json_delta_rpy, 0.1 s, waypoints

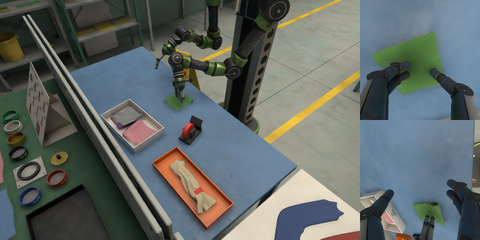R 470 -205 122, 33 1 -94, -93 19 -32, 109, tips 0 -63 146, 12 62 147, -12 63 147. L 522 21 38, 0 0 -100, 35 94 0, 39, tips 0 29 146, 12 -28 146, -12 -28 147. Base. Camera 1140 888 944, -40 -57 -72, -80 60 -3

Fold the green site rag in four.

{"right": {"position": {"x": -1.2, "y": -0.9, "z": -0.2}, "rotation": {"roll": -0.3, "pitch": -0.5, "yaw": -0.1}, "grip": 0.87, "thumb": {"thumb_x": 0.0, "thumb_y": -0.1, "thumb_z": 0.0}, "index": {"index_x": 0.0, "index_y": 0.5, "index_z": -0.1}, "middle": {"middle_x": 0.0, "middle_y": 0.1, "middle_z": -0.1}}, "left": {"position": {"x": -0.4, "y": -0.1, "z": -1.1}, "rotation": {"roll": 0.0, "pitch": -0.1, "yaw": 0.5}, "thumb": {"thumb_x": 0.0, "thumb_y": -1.7, "thumb_z": -0.1}, "index": {"index_x": 0.0, "index_y": -0.2, "index_z": 0.0}, "middle": {"middle_x": 0.0, "middle_y": 0.7, "middle_z": -0.1}}, "base": {"forward": -0.3, "left": -0.5, "turn_left": 0.0}}
